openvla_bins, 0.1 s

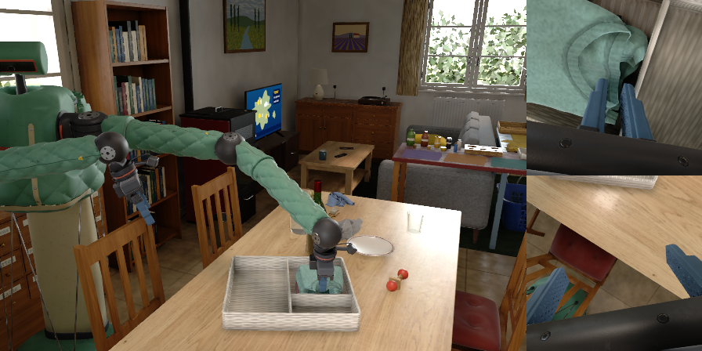R -326 104 1238, 36 85 40, 33 28 -90, 108. L 187 343 1384, 1 85 53, -3 53 -85, 16. Base. Camera 811, 0 -95 -30

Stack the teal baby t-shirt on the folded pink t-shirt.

128 128 128 128 128 128 250 128 128 129 128 128 128 36 128 128 128
